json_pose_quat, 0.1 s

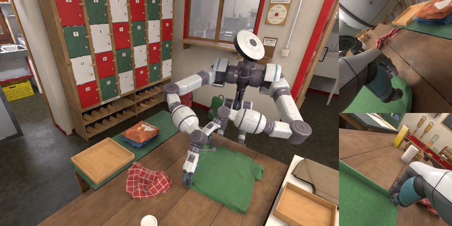R 946 -171 29, 14 -2 -99, 98 -15 14, 0, tips 21 46 154, 32 63 155, 6 62 154. L 623 -161 61, 2 -2 -100, -85 52 -3, 43, tips 21 -26 153, 30 -90 154, 6 -89 154. Base. Camera 1667 -10 902, -80 -32 -51, -38 93 2
{"right": {"position": [0.946, -0.171, 0.029], "rotation": [0.053, 0.757, 0.650, 0.044], "gripper": 0.000, "thumb": [0.021, 0.046, 0.154], "index": [0.032, 0.063, 0.155], "middle": [0.006, 0.062, 0.154]}, "left": {"position": [0.623, -0.161, 0.061], "rotation": [0.005, -0.490, 0.872, -0.015], "gripper": 0.043, "thumb": [0.021, -0.026, 0.153], "index": [0.030, -0.090, 0.154], "middle": [0.006, -0.089, 0.154]}, "base": [0.000, 0.000, 0.000]}

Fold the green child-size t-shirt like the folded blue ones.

{"right": {"thumb": [0.024, 0.069, 0.146], "index": [0.029, 0.048, 0.149], "middle": [0.007, 0.057, 0.152]}, "left": {"position": [0.623, -0.161, 0.059], "thumb": [0.022, -0.026, 0.153], "middle": [0.006, -0.090, 0.154]}}
